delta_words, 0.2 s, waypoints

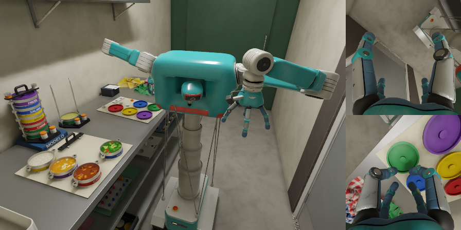R -141 555 1382, 0 100 0, -97 0 24, 34, tips 0 -24 124, 23 0 123, 0 23 123, -23 0 123. L 253 356 602, 0 100 0, -95 0 33, 126, tips 0 73 123, 73 0 123, 0 -73 123, -73 0 123. Base. Camera 696, 0 47 88, 100 0 0

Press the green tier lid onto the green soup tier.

R down 44 tipaway 0 open 1t500500500i501500500m500501500r499500500 L right 0 B500500500
